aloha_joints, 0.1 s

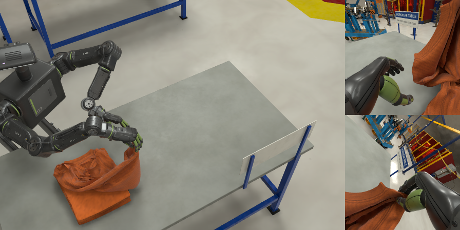R joints 95 11 -54 50 65 -66 -12, 709 -44 336, 36 3 -93, 69 67 29, 2, tips 16 38 124, 22 55 126, 4 55 125, -12 48 122, -28 50 109. L joints 117 22 -119 119 -130 79 -21, 520 54 166, 44 -35 -83, -73 -67 -11, 69, tips 15 -5 124, 21 -89 126, 4 -89 125, -13 -90 121, -28 -91 109. Torso joints 352. Base. Camera 1362 -799 1721, -33 55 -77, 86 51 -1
[2.041, 0.390, -2.082, 2.077, -2.271, 1.370, -0.374, 0.72, 0.015, -0.005, 0.124, 0.021, -0.089, 0.126, 0.004, -0.089, 0.125, -0.013, -0.090, 0.121, -0.028, -0.091, 0.109, 1.655, 0.184, -0.937, 0.873, 1.126, -1.147, -0.212, 0.02, 0.016, 0.038, 0.124, 0.022, 0.055, 0.126, 0.004, 0.055, 0.125, -0.012, 0.048, 0.122, -0.028, 0.050, 0.109, 0.352, 0.000, 0.000, 0.000]

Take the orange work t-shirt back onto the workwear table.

[2.000, 0.447, -2.098, 2.066, -2.373, 1.285, -0.360, 0.74, 0.015, -0.003, 0.124, 0.021, -0.090, 0.126, 0.004, -0.090, 0.125, -0.013, -0.090, 0.121, -0.027, -0.092, 0.109, 1.656, 0.184, -0.937, 0.873, 1.126, -1.147, -0.212, 0.00, 0.018, 0.062, 0.113, 0.019, 0.039, 0.120, 0.004, 0.047, 0.122, -0.013, 0.048, 0.122, -0.027, 0.050, 0.109, 0.352, 0.000, 0.000, 0.000]
